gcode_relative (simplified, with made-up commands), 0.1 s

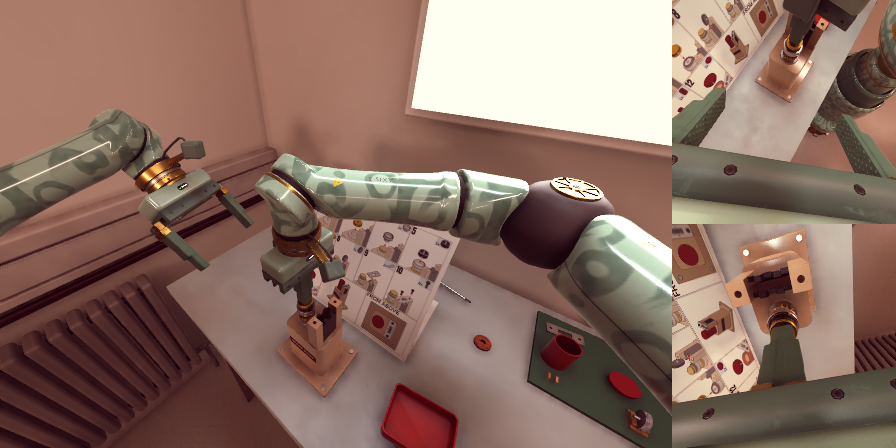R 453 68 181, 0 0 -100, -79 61 0, 0. L 505 209 261, -19 -62 -76, -96 29 0, 110. Base. Camera 172 3 543, 81 3 -59, 3 -100 0

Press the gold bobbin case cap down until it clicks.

T1 G91 G1 X0.3 Y0.1 Z-0.8
